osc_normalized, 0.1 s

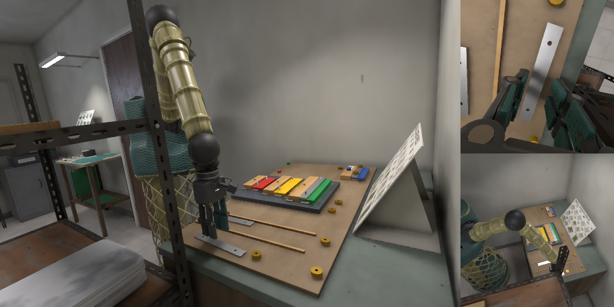R 386 -812 70, 0 0 -100, -54 -84 0, 37. Camera 563 -1425 404, -17 97 -19, 98 15 -12

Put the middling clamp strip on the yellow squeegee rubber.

[0.000, -0.001, -0.068, 0.001, 0.000, -0.007, 0.36]
